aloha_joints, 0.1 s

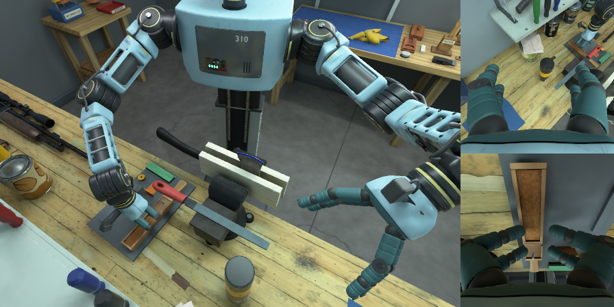R joints 57 33 -66 76 -113 91 -32, 519 -189 55, -9 3 -100, -35 -94 1, 28, tips 19 -22 108, 19 22 108, -19 23 110, -19 -22 109. L joints 73 44 -33 68 -87 90 -132, 623 264 388, 36 -65 -67, -87 -49 0, 112, tips 19 66 131, 19 -66 131, -19 -66 131, -19 66 131. Torso joints 794. Base. Camera 782 142 753, -62 -13 -77, -20 98 0
[1.267, 0.765, -0.578, 1.183, -1.514, 1.571, -2.303, 1.00, 0.019, 0.066, 0.131, 0.019, -0.066, 0.131, -0.019, -0.066, 0.131, -0.019, 0.066, 0.131, 1.001, 0.573, -1.151, 1.330, -1.970, 1.589, -0.553, 0.25, 0.019, -0.022, 0.108, 0.019, 0.022, 0.108, -0.019, 0.023, 0.110, -0.019, -0.022, 0.109, 0.794, 0.000, 0.000, 0.000]

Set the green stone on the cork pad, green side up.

[1.268, 0.765, -0.578, 1.182, -1.514, 1.571, -2.304, 1.00, 0.019, 0.066, 0.131, 0.019, -0.066, 0.131, -0.019, -0.066, 0.131, -0.019, 0.066, 0.131, 1.014, 0.633, -1.149, 1.388, -2.013, 1.555, -0.562, 0.32, 0.019, -0.026, 0.111, 0.019, 0.026, 0.111, -0.019, 0.027, 0.111, -0.019, -0.027, 0.111, 0.794, 0.000, 0.000, 0.000]
